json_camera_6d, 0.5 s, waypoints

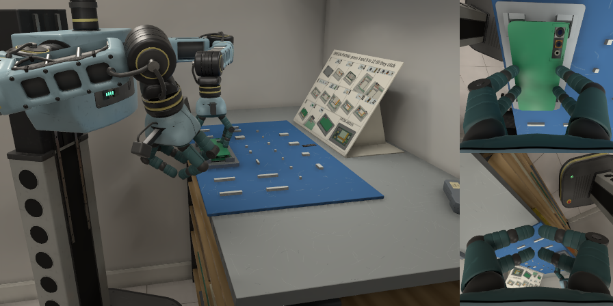R -77 35 688, 16 78 60, -91 -13 40, 4, tips 19 -10 109, 19 10 109, -19 9 109, -19 -10 109. L -51 -30 1135, 2 95 32, 98 -9 19, 51, tips 19 35 131, 19 -32 131, -19 -33 131, -19 35 131. Base. Camera 401, -1 -94 -33
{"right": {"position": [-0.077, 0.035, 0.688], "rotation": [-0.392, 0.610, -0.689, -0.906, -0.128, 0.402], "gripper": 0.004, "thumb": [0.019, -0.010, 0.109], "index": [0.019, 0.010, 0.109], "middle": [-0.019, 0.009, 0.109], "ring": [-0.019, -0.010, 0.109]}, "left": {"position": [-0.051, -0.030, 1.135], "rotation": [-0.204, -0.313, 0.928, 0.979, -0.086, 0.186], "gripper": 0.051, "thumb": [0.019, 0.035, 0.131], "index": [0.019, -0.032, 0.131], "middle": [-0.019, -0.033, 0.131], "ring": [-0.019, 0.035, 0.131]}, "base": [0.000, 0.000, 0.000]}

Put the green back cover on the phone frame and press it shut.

{"right": {"position": [-0.077, 0.035, 0.688], "rotation": [-0.392, 0.610, -0.689, -0.906, -0.128, 0.403], "gripper": 0.004, "thumb": [0.019, -0.010, 0.109], "index": [0.019, 0.011, 0.109], "middle": [-0.019, 0.010, 0.109], "ring": [-0.019, -0.010, 0.109]}, "left": {"position": [-0.049, -0.026, 1.139], "rotation": [-0.196, -0.319, 0.928, 0.981, -0.080, 0.179], "gripper": 0.036, "thumb": [0.019, 0.024, 0.129], "index": [0.019, -0.013, 0.126], "middle": [-0.019, -0.014, 0.127], "ring": [-0.019, 0.016, 0.127]}, "base": [0.000, 0.000, 0.000]}
